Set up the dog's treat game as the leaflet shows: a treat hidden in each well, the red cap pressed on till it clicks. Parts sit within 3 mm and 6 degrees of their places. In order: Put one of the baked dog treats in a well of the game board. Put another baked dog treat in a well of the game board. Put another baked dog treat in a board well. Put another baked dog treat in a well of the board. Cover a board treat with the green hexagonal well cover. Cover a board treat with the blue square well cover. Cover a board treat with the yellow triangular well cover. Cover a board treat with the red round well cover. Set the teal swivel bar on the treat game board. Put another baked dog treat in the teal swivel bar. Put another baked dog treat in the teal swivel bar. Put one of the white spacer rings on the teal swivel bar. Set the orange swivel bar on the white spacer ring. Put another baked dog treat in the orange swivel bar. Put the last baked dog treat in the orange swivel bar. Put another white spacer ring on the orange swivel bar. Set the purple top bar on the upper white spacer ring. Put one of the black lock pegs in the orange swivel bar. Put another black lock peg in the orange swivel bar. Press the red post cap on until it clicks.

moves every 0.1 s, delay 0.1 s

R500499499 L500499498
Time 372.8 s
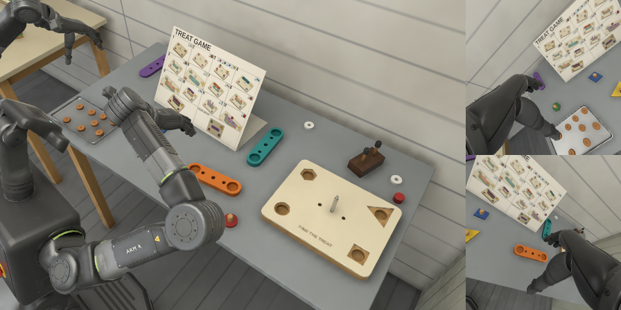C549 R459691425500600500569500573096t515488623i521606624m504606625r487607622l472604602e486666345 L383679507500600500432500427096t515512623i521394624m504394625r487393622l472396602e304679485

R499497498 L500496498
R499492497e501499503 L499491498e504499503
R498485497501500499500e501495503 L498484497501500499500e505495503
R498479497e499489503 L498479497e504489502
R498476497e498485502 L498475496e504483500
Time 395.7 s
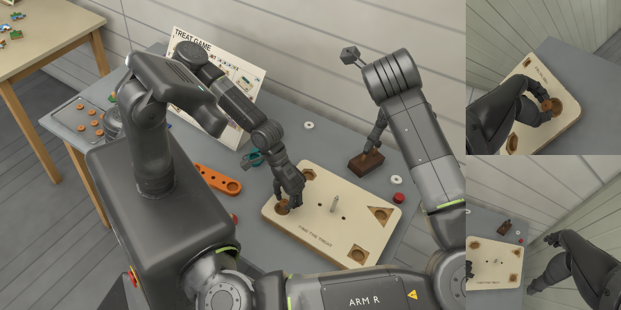C549 R583639383500600500584500554096t515488623i521606624m504606625r487607622l472604602e582622299 L542736407500600500430500571022t515473625i524437626m507436626r490459561l479460555e470662472

hold
hold
hold
L498505499
L497510498
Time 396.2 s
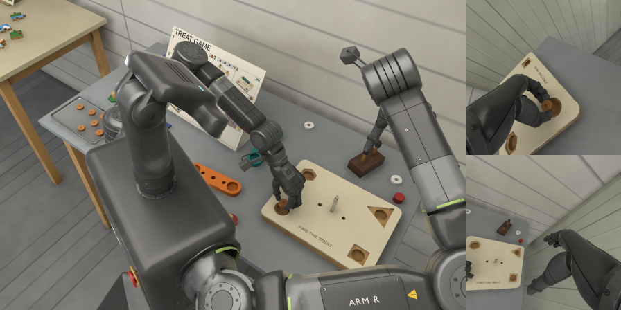C549 R583639383500600500584500554096t515488623i521606624m504606625r487607622l472604602e582622299 L542736407500600500429500571022t515473625i524437626m507436626r490459561l479460555e470662472

L497513498
L499510499
hold
hold
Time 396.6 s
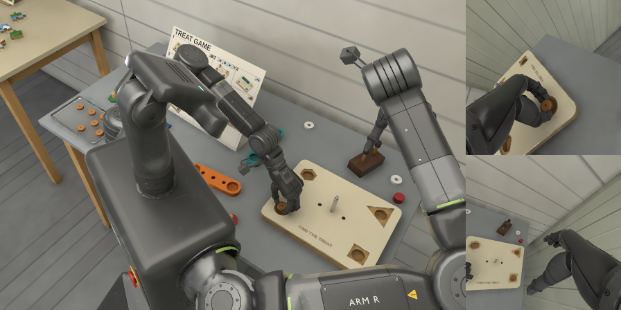C549 R583639383500600500584500554096t515488623i521606624m504606625r487607622l472604602e582622299 L541741406500600500429500571022t515473625i524437626m507436626r490459561l479460555e470664471

hold
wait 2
Lt501497499i499502499m500501499
Lt499500500i500501500m500501500
Lt500501500i500499500m500499500
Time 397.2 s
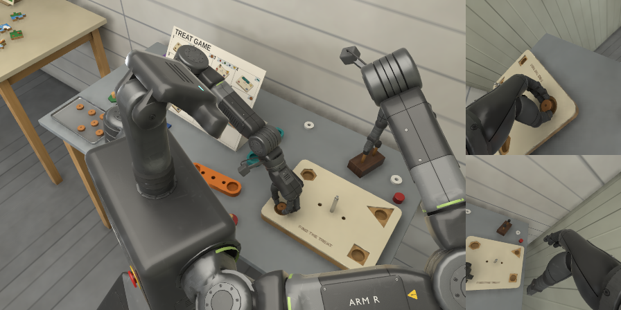C549 R583639383500600500584500554096t515488623i521606624m504606625r487607622l472604602e582622299 L541741406500600500430500571023t515474625i524437626m507436625r490459561l479460555e470665471

Lt500501500i500498500m500498500
Lt500502500i500497500m500497500
Lt500503500i500497500m500497500
Lt500507500i500491500m500492500r500500502l500500502
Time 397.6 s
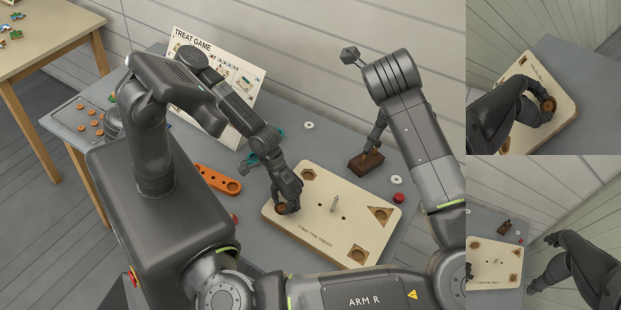C549 R583639383500600500584500554096t515488623i521606624m504606625r487607622l472604602e582622299 L541741406500600500430500571027t515476625i524434626m507433626r490459561l479460555e470665471

Lt500507500i500490500m500490500
Lm500492500
Lr500500502l500500502
hold
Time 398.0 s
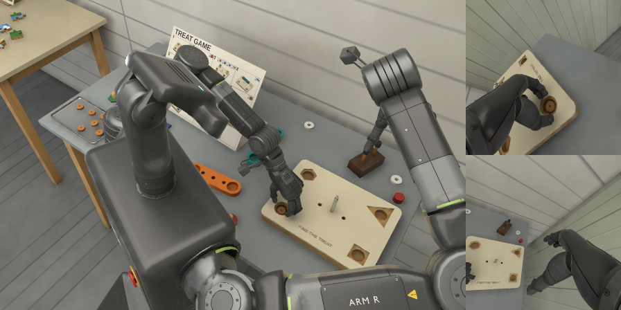C549 R583639383500600500584500554096t515488623i521606624m504606625r487607622l472604602e582622299 L541741406500600500429500571044t514483625i524424626m507424626r490459563l478460557e470665471

Lr500500502
Li499500500l500500501
Lr500501501
Lr500501501l500501501
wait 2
L496489502500499500500t501504500i500495500m499495500
L490479507500497500500t501510500i500490500m499490500l501500500
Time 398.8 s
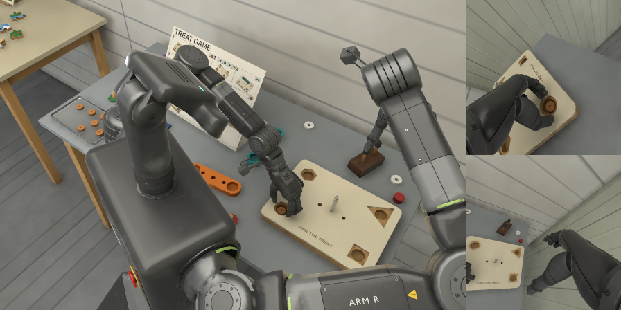C549 R583639383500600500584500554096t515488623i521606624m504606625r487607622l472604602e582622299 L541741406500600500429500571045t514483625i523424626m507423626r490460566l478461559e470665471

L476478518501492500500t500515500i500485500m500485500
L462485528501488500500t500518500i500483500m500483500
L454492534501486499500t500518499i500484500m500482500
L452496536500485499500t500514498i500489499m500485499e429493505
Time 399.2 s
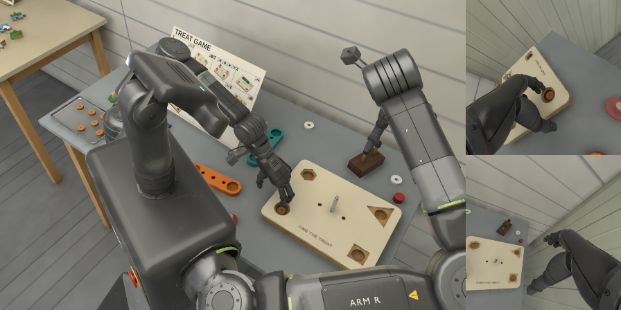C549 R583639383500600500584500554096t515488623i521606624m504606625r487607622l472604602e582622299 L531734414501600501421500562081t515501625i523405626m506405626r490460566l479461559e457661475

L452500536500484499500t500508498i500492498e429493498
L452500536501484500500e428492492
L452501535501485500500m500499500e429490486
L452501535501485499500
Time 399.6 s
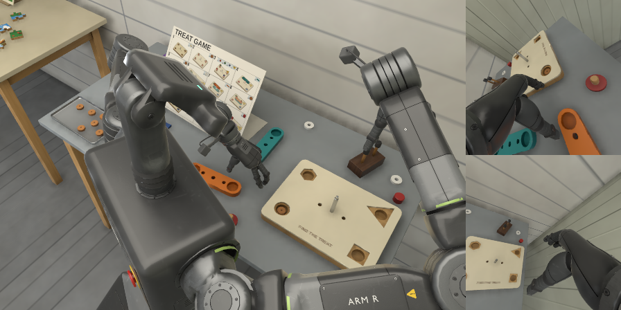C549 R583639383500600500584500554096t515488623i521606624m504606625r487607622l472604602e582622299 L511734429502600502410501543096t515512623i523398625m506394625r490460566l479461559e428658474

L453500536501485499500
L452500536501484499500
L453500536500484499500
L453501536500485499500
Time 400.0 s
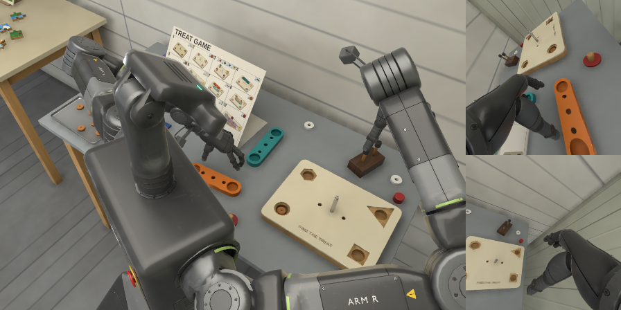C549 R582639383500600500584500554096t515488623i521606624m504606625r487607622l472604602e582622299 L492734444504600503403503523096t515512623i523397625m506393625r490460566l479461559e401653464

L454501536500485500500e457485463
L454500536501485500500e464487463
L454500536501484499500
L454500536500484499500
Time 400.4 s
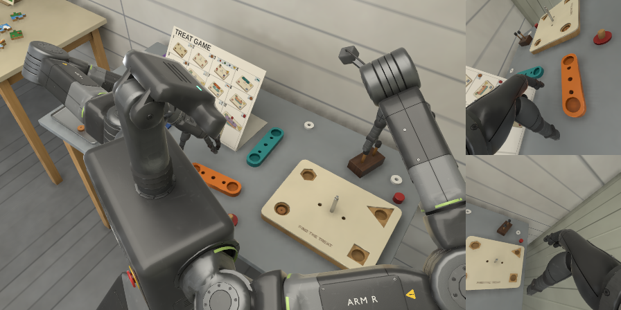C549 R582639383500600500584500554096t515488623i521606624m504606625r487607622l472604602e582622299 L473735458504600504400504502096t515512623i523397625m506393625r490460566l479461559e383647448

L453501537500485499500e477495467
L454500537500485498500
L453500537500485498500
L454500536500485499500
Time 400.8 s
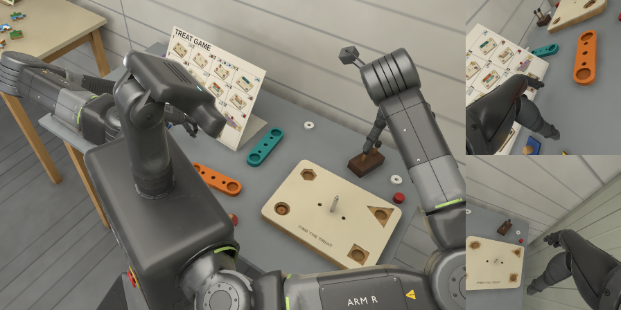C549 R582639383500600500584500554096t515488623i521606624m504606625r487607622l472604602e582622299 L453735473506600505402507480096t515512623i523397625m506393625r490460566l479461559e374645434

L453501536500485499500
L454501536500484499500
L454500536500484499500
L454500536500484499500
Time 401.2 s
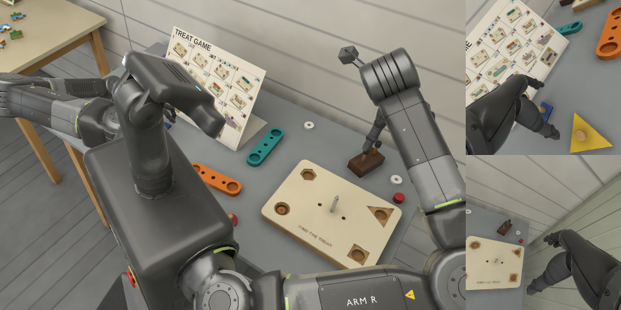C549 R582638383500600500584500554096t515488623i521606624m504606625r487607622l472604602e582622299 L434736487507600506409509460096t515512623i523397625m506393625r490460566l479461559e368652423

L454500536500485498500
L455500536500485498500
L456500535500485499500
L459500533500486499500
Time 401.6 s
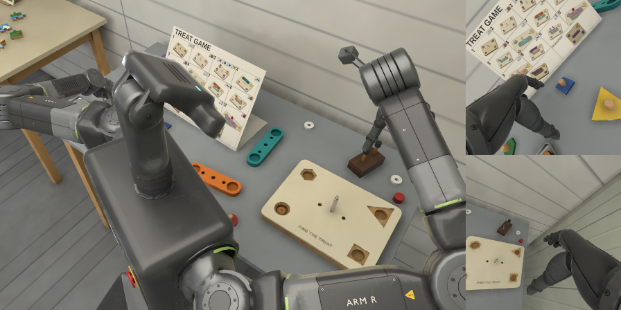C549 R582638383500600500584500554096t515488623i521606624m504606625r487607622l472604602e582622299 L415736502509599507420511441096t515512623i523397625m506393625r490460566l479461559e367658420

L468500526500489499500
L478499518500492500500
L489499509
hold
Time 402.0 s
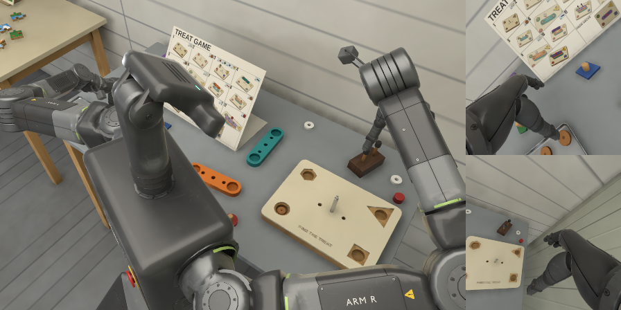C549 R582638383500600500584500554096t515488623i521606624m504606625r487607622l472604602e582622299 L402736511509599508429512430096t515512623i523397625m506393625r490460566l479461559e368662422

L501499500501500500500
hold
hold
hold
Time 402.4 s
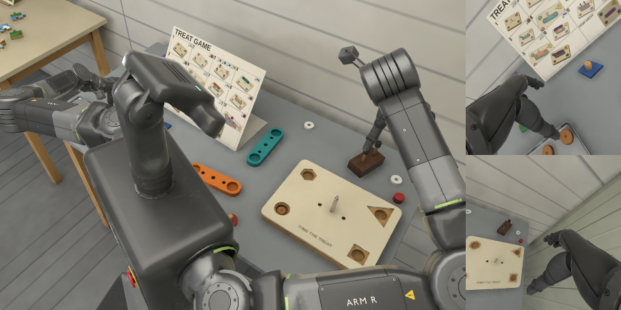C549 R582638383500600500584500554096t515488623i521606624m504606625r487607622l472604602e582622299 L402736512509599509429513430096t515512623i523397625m506393625r490460566l479461559e368663422

hold
hold
L503498500
hold
hold
L502499500
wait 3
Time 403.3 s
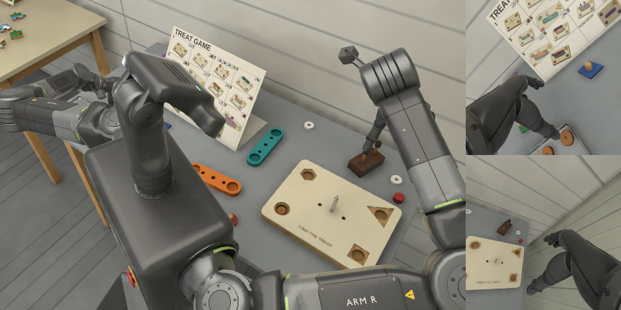C549 R582638383500600500584500554096t515488623i521606624m504606625r487607622l472604602e582622299 L402736512509599509429512430096t515512623i523396625m506393625r490460566l479461559e368662422

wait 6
L501500499
L501508499
L501516499
L501519500
L501516500
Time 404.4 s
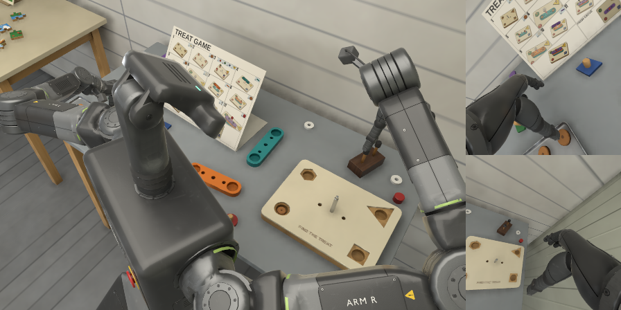C549 R582638383500600500584500554096t515488623i521606624m504606625r487607622l472604602e582622299 L402741511509599509429512430096t515512623i523396625m506393625r490460566l479461559e369665422

L501511500
L501506499
L499503498
L497500498
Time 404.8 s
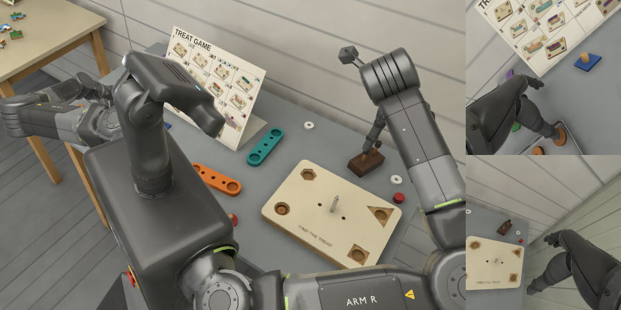C549 R582638383500600500584500554096t515488623i521606624m504606625r487607622l472604602e582622299 L402745512509599509429513430096t515512623i523396625m506393625r490460566l479461559e370668423

L495500498
L494500498
L494500498
L494500498t500501500
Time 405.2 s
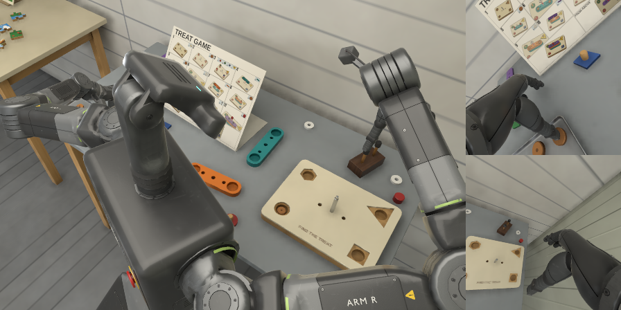C549 R582638383500600500584500554096t515488623i521606624m504606625r487607622l472604602e582622299 L400745511509599509429512430096t515512623i523396625m506393625r490460566l479461559e370669422

L495500498
L495500498
L495500498
L495500498
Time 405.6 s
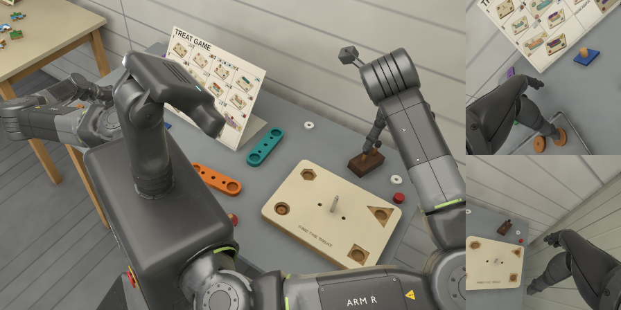C549 R582638383500600500584500554096t515488623i521606624m504606625r487607622l472604602e582622299 L398745510509599509429512430096t515512623i523396625m506393625r490460566l479461559e369669421

L495500498
L495498498
L496491499e498493499
L498481499500500500500t500496501i500503500m500503500
